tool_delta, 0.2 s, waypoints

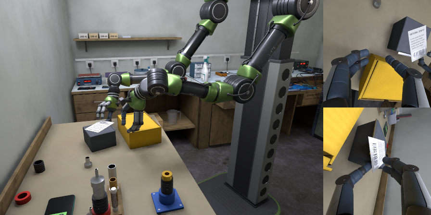R -282 401 949, -19 36 -91, -16 -93 -33, 24, tips 0 -21 146, 12 20 147, -12 20 146. L -137 366 800, -34 94 1, -65 -24 72, 37, tips 0 28 146, 12 -27 147, -12 -26 147. Base. Camera 485, 0 34 94, 100 0 0

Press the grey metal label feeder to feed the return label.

R500501503500500500501t500500500i500501500m500500500 L502501496500500500500t500500500i500500500m500501500 B500500500
